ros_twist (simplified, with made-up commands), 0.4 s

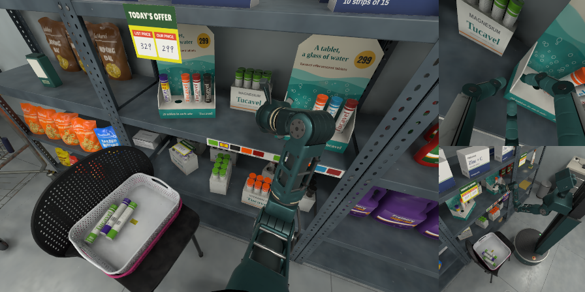R 644 -79 511, 85 -15 -50, -18 -98 -1, 43, tips 0 -20 156, 29 16 153, -31 18 153. Base. Head 9 43. Camera 112 13 851, 73 12 -68, 16 -99 0

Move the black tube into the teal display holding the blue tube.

twist: {linear: {x: 0.096, y: 0.182, z: 0.033}, angular: {x: 0.03, y: -0.43, z: 0.47}}
gripper: {position: 0.038}
thumb: {thumb_x: 0.000, thumb_y: 0.003, thumb_z: -0.002}
index: {index_x: 0.000, index_y: 0.000, index_z: 0.000}
middle: {middle_x: 0.000, middle_y: 0.000, middle_z: 0.000}
cmd_vel: {linear: {x: 0.000, y: 0.000}, angular: {z: 0.000}}
head: {pan: 0.00, tilt: 0.00}
